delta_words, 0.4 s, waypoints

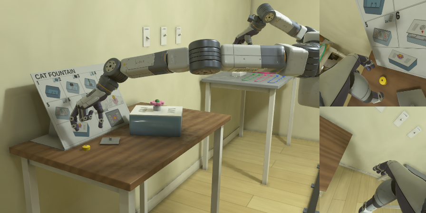R 418 135 1654, 0 100 0, -68 0 73, 96, tips 15 -12 123, 21 106 124, 4 106 125, -13 107 122, -28 104 102. L -253 347 1110, 0 100 0, 96 0 30, 67, tips 15 -6 125, 24 -88 125, 7 -88 126, -10 -40 66, -22 -39 59. Base. Camera 434, 0 24 97, 100 0 0

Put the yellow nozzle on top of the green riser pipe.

R right 0t500500500 L left 12 down 17 near 9 tipaway 0t500501500i500499500m500500500r500500500l501500499 B500500500
